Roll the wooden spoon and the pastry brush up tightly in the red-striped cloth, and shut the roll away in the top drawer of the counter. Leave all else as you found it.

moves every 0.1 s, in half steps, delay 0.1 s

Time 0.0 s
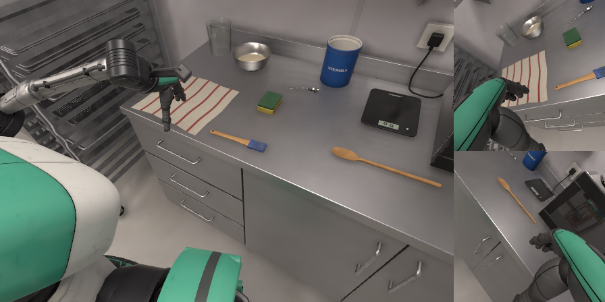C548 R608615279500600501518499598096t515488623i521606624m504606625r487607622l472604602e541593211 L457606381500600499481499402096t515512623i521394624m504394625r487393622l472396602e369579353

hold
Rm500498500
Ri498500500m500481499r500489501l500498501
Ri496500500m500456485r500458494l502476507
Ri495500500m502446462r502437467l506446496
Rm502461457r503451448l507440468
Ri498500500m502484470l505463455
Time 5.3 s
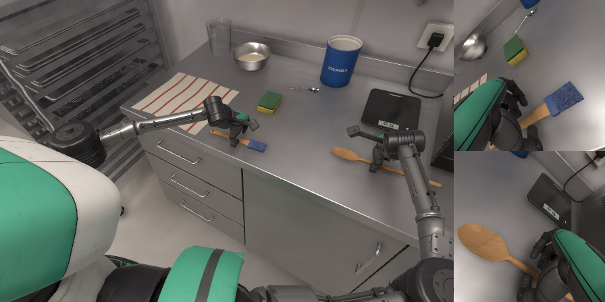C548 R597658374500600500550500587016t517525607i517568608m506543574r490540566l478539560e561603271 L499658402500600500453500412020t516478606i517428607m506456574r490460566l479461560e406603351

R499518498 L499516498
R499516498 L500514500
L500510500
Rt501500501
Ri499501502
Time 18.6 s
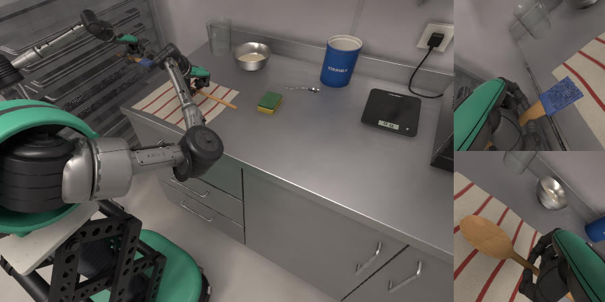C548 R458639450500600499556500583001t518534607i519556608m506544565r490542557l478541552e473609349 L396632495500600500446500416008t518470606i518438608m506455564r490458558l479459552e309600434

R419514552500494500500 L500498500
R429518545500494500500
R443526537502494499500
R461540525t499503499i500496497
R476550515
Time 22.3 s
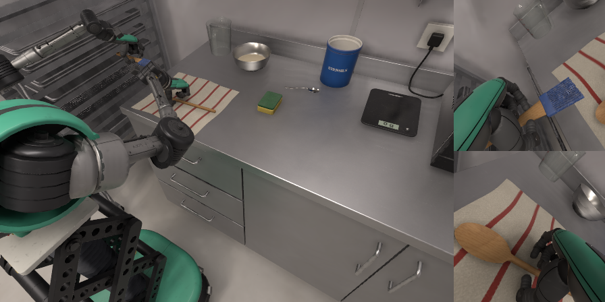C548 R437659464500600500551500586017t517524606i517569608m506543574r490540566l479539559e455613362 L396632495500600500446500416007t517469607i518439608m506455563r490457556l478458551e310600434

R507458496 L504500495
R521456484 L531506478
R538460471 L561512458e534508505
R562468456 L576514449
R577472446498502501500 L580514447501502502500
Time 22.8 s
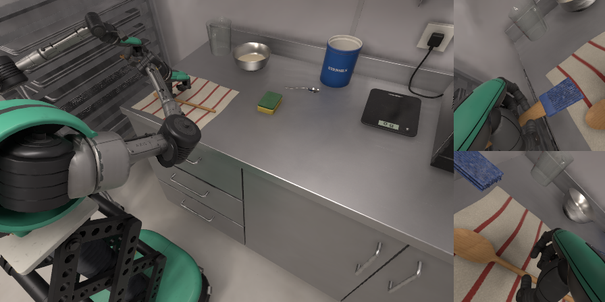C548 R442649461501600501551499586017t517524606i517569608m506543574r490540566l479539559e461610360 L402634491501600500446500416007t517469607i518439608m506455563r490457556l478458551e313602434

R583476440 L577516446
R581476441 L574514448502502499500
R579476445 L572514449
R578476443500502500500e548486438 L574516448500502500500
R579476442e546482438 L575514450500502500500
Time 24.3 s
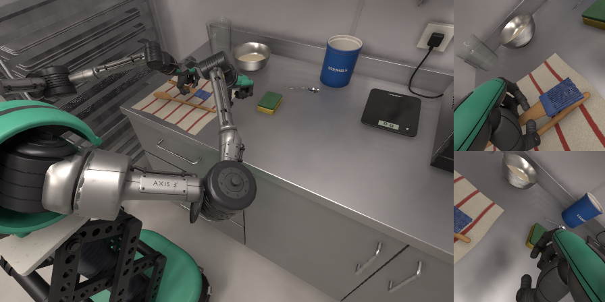C548 R495632422500600500554500584017t517524606i517569608m506543574r490540566l479539559e490602318 L454644456500600501442501418007t517469607i518439608m506455563r490457556l478458551e354608428

L502526499500492500500
L505550497500484500500
L505556497500484500500
L503548498500486500500
L500536500
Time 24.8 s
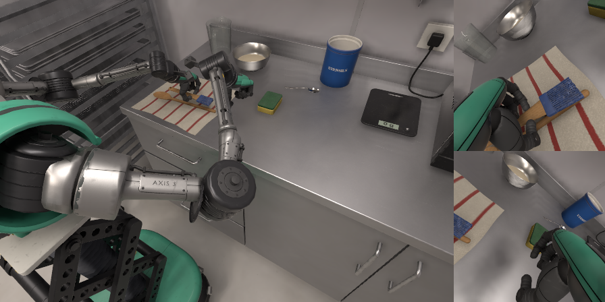C548 R496632422500600500554500584017t517524606i517569608m506543574r490540566l479539559e490602318 L454654455500600500450500413007t517469607i518438608m506455563r490457556l478458551e357612424

L500526500
L500514500
hold
hold
Lt501497498i501504498
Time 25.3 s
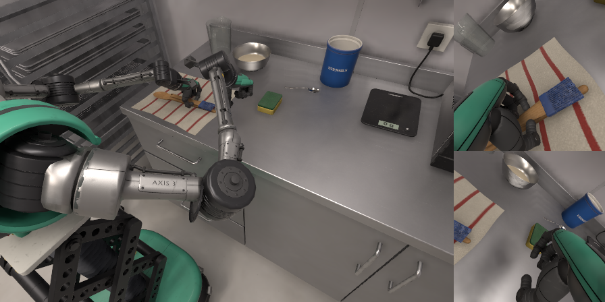C548 R496632422500600500554500584017t517524606i517569608m506543574r490540566l479539559e490602318 L454659455500600500452500412007t517469607i518438608m506455563r490457556l478458551e357613423

Lt501500500i500501500
Lt500501500i500499500
Lt500502500i500499500
Lt500503500i500498499
Lt500504501i500498500
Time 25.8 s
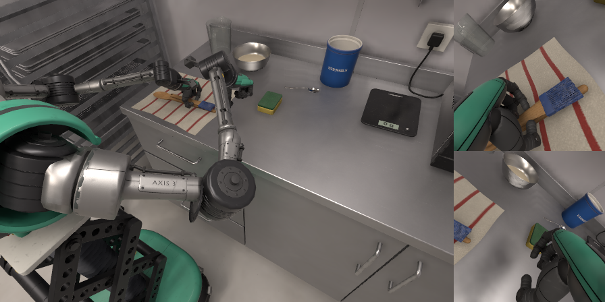C548 R496632422500600500554500584017t517524606i517569608m506543574r490540566l479539559e490602318 L454659455500600500452500412010t517471607i518436608m506455563r490457556l478458551e357613423

Lt499508500i499492500m500501504r500502503l500502502
Lt499506500i499493500m500501507r500501503l500501503
Lt499503499m500501507r500503504l500502506
Lm500500506r500501505
Lt500499500m500500504r500501505l500500503
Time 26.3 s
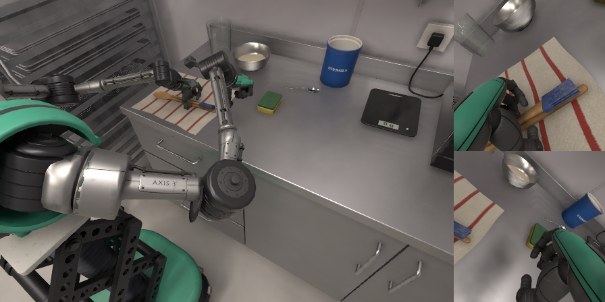C548 R496632422500600500554500584017t517524606i517569608m506543574r490540566l479539559e490602318 L454659455500600500452500412021t516478607i517428608m506457570r490459561l478460556e357613423

Lm500500503r500500504l501500502
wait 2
Lr500500501l500500501
L500498500
L499486498
L499464498
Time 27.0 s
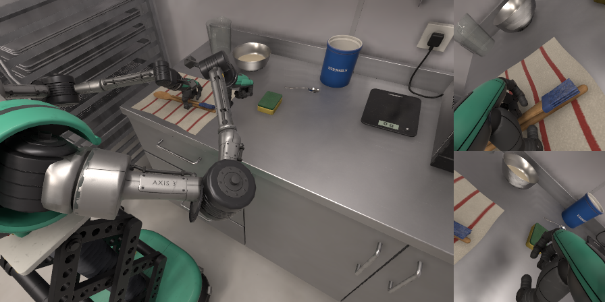C548 R496632422500600500554500584017t517524606i517569608m506543574r490540566l479539559e490602318 L454659455500600500452500412020t516477607i517428608m506457574r490460566l479461559e357613423

L490454499502500499500
L476456496505500497500
L454470494508502495500e444504519
L426486492515502493500e413512520
R482504497503500498500 L409496492518502491500
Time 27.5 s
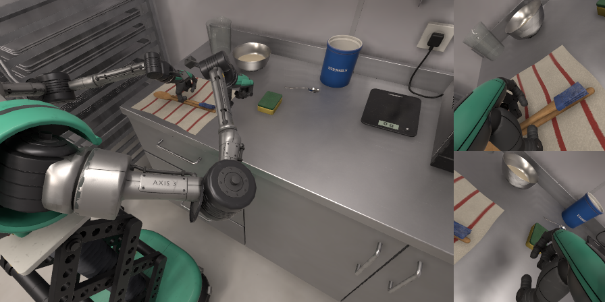C548 R496632422500600500554500584017t517524606i517569608m506543574r490540566l479539559e490602318 L449649455503600504452505413020t516477607i517428608m506457574r490460566l478461560e350612427

R450512496510500494500 L405500489519504488500
R429520493515500490500 L405500489519504488500
R422524493517500489500 L405500489518504491500
R424524492517500489500 L408498490518504491500
R425524494517500489500 L408500490520504490500e389476486
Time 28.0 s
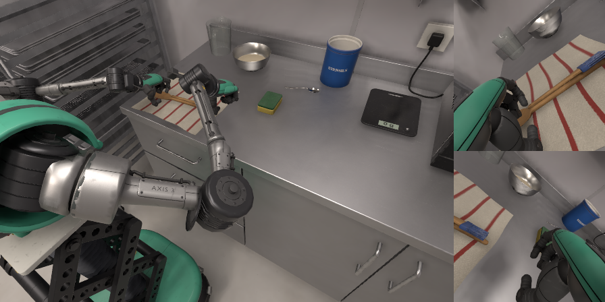C548 R481636421507599512554486583017t517524606i517569608m506543574r490540566l479539559e487607313 L422648453515596523451527417020t516477607i517428608m506457574r490460566l478461560e314615427

R423526495517500489500 L406500491520504490500
R423526495515500490500e482530502 L406502491517502489500
R425524494515500490500e479530504 L429500493513502491500
R425524494517500489500e473536506 L467500497
R425526494517500489500
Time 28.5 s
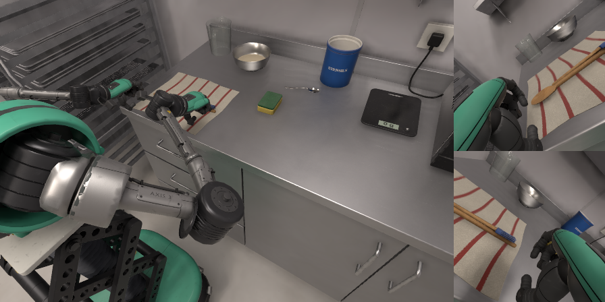C548 R462642420516595525552470580017t517524606i517569608m506543574r490540566l479539559e483614313 L401648451524590536452543424020t516477607i517428608m506457574r490460566l478461560e292607422

R427526494517500489500
R443520496512500492500
R470508498
R494502499501500497500
hold
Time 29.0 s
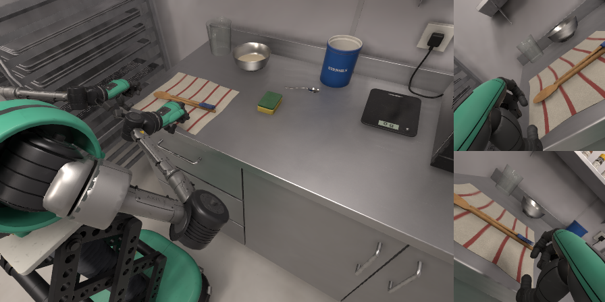C548 R447648419523590536549457576017t517524606i517569608m506543574r490540566l479539559e476623315 L400648451524590537452544424020t516477607i517428608m506457574r490460566l478461560e292606422

L500500500
Lt500501501i500499502m500500501
Lt501506508i499492510m499499511r500501505l501501501
Lt502518516i501480517m498488533r499499525l502503513
Lt499528515i503474513m498458546r497473550l499491538
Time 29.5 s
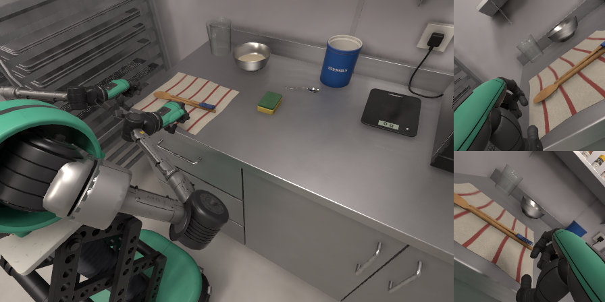C548 R447648419524590536549456576017t517524606i517569608m506543574r490540566l479539559e476623315 L400648451524590537452544424023t517479609i516425612m506457578r490460567l479461560e292606422

Lt500527507i504480505m499446537r497445548l493459546
Lt498515500i504491500m500457515r498438526l492436526
Lt498507499i502494499m500475502r500466505l492449504
Lm500488499r500484498l500477495
Lr500493498l501493497
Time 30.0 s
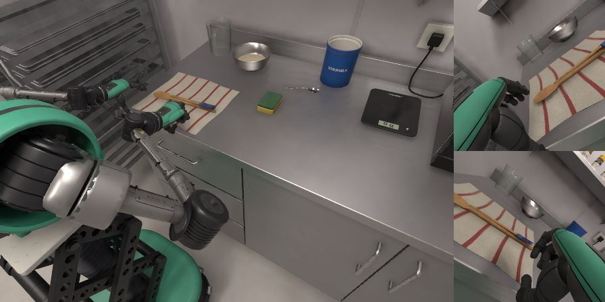C548 R447648419524590536549456576017t517524606i517569608m506543574r490540566l479539559e476623315 L400648451524590537452544424096t516511623i521396625m504400626r487401623l471405606e292606422

Lr500494499l501495497
Rt500499501i500501502m500500501
Rt501494509i499509511m499501512r500499505l500499501
Rt500482517i500522517m498514535r500501525l501498515
Rt501471515i502528513m498537546r497527550l499509538 Ll500501501
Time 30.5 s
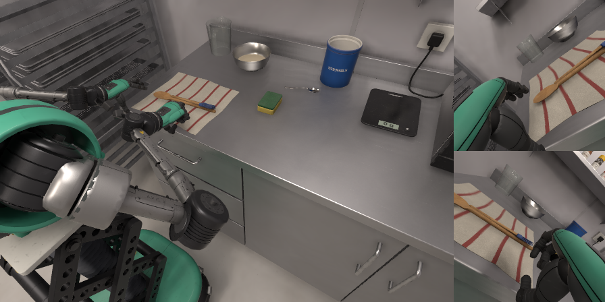C548 R447648419524590536549456576020t517522609i517572612m506543578r490540567l479539560e476623315 L400648451524590537452544424096t515512623i521394624m504394625r487393622l472396602e292606422

Rt498472507i504521505m499557535r497561548l493542546
Ri504510500m500541514r497559526l491562527 Ll501500500
Rt498492499i503506499m500524501r501533505l495549504
Rt499497499i501504499m500511499r501515498l499524494 Ll500499500
Rl501509496
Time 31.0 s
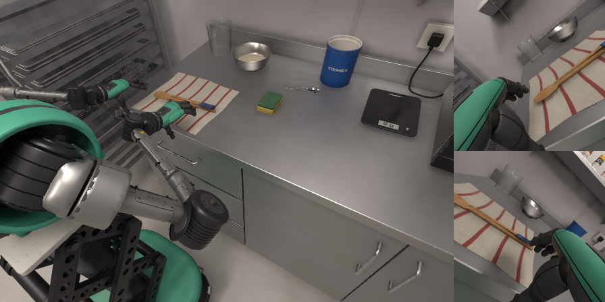C548 R447648419524590536549456576096t516489623i521603625m504599625r487599623l471594607e476623315 L400648451524590537452544424096t515512623i521394624m504394625r487393622l473396603e292606422

Rm500504500l500505497
R500504500t499505501i500491501m500492500r500494500l500498501 L499504498t500490501i500506501m500506500r500506500l500504502
R500510500t500511501i500488501m500487500r500488500l500492504 L499510498t500484501i500511501m500512500r500511500l500508504
R500516500t500515501i500488500m500488500r500489500l500489505 L500516496t500485501i500512501m500512500r500512500
R498518501t500513500i500489500m500488500r500489500l500489503 L500518496t500488500i500512500m500512500r500512500l500504502
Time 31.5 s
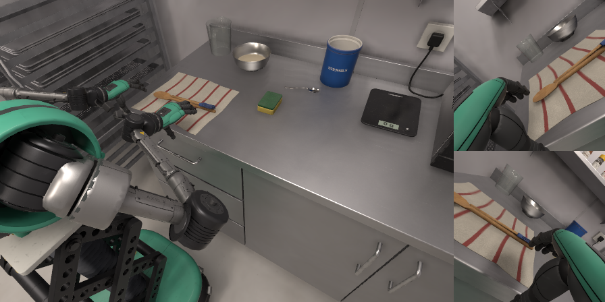C548 R447649419524590536549456576089t515494624i521597625m504598625r488599622l472598606e475623314 L400649451524590537452544424087t515503624i521401625m504400625r487399622l472400604e291606421

R497518499t500510500i500494500m500495500r500490500l500495502 L499518498t500494500i500511500m500511500r500512500l501506503
R499516498i500494500m500495500r500496500l500497500 L499518498t500496500i500505500m500505500r500505500l501510503
R502516499t500505500i500497500m500499500r500496500 L500518496t500498500i501500500m500500501r500504500
R502518499t500513499i500493500m500496500r500498500 L500518496t500493500i500502500m499500500
R500516500t500501500i500498500m500499500 L498518497t500499500i500502500m500503500
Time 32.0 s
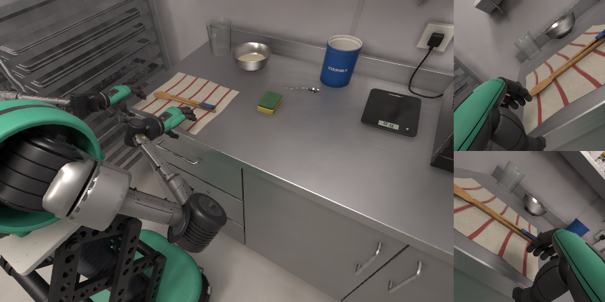C548 R447653419524590536549456576062t515509624i521585625m504587625r488587622l472586609e474624313 L400654450524590537452544424063t515491624i521414625m504413625r487413622l473413609e292608420

R500516500t500497500i500501500m500498500 L499518498t500495500i500503500m500503499
R500516500 L499518498t500503500i500501500m500502500
R500514500i500501500e503498501 L501516497
R500512500 L499516498
R500514500 L500514500
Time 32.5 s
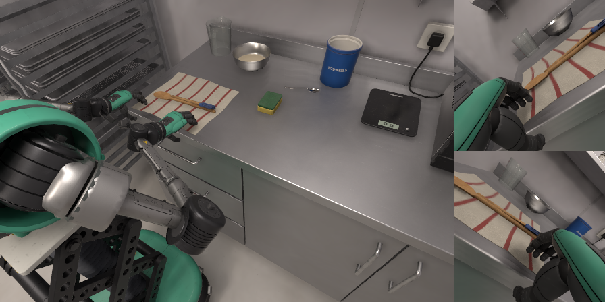C548 R447658419524590536549456576059t515510624i521584625m504585625r488585622l472586609e474625313 L400659449524590537452544424058t515489624i521416625m504416625r487415622l473413609e292610419

R500514500 L500514500
R500512500 L500514500
R500510500 L500510500
L499508498500500500500
R500508500
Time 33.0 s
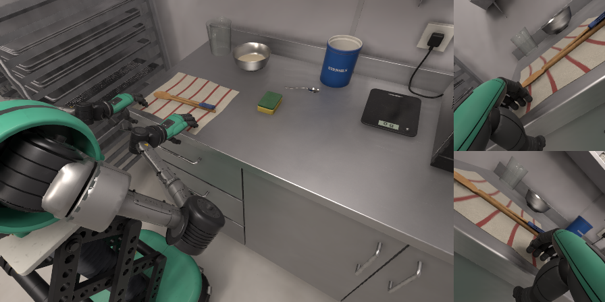C548 R447661420524590537549456575060t515510624i521585625m504586625r488585622l472586609e473625313 L400662449524590537452544424060t515490624i521415625m504415625r487415622l473413609e292612418

Li500501500
Rm500498500 Lm501502500
R500506500498498501500t500505500i500494500m500495500r500495500l500494500 L501504502t500495500i500505500m500505500r500505500l500505500
R499502498500498500500 L502502503500500500500
R497502495503500498500t500505500r500495500l500495500 L501502502503500498500t500495500i500505500m500505500r500505500l500505500
R496504493507500496500t500504500i500495500m500495500r500495500l500495500 L498502497507500496500t500496500i500505500m500505500r500505500l500505500
